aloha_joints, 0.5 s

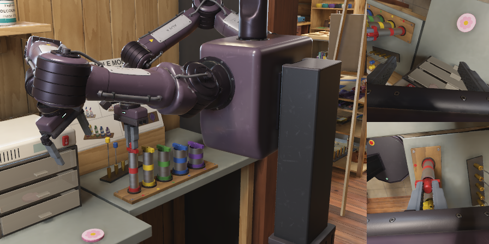R joints 120 -2 -119 93 -59 29 -80, 440 57 173, -1 0 -100, 100 -10 -1, 15. L joints 141 75 -133 113 -74 32 137, 424 289 239, 2 -41 -91, -13 90 -41, 110. Torso joints 808. Base. Camera -532 1008 654, 60 -75 -29, -78 -63 -1
[2.454, 1.305, -2.330, 1.968, -1.298, 0.560, 2.392, 1.00, 2.091, -0.027, -2.070, 1.620, -1.033, 0.502, -1.393, 0.13, 0.808, 0.000, 0.000, 0.000]

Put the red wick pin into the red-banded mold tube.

[2.454, 1.306, -2.330, 1.968, -1.298, 0.561, 2.391, 1.00, 2.090, -0.027, -2.070, 1.624, -1.031, 0.496, -1.390, 0.24, 0.808, 0.000, 0.000, 0.000]
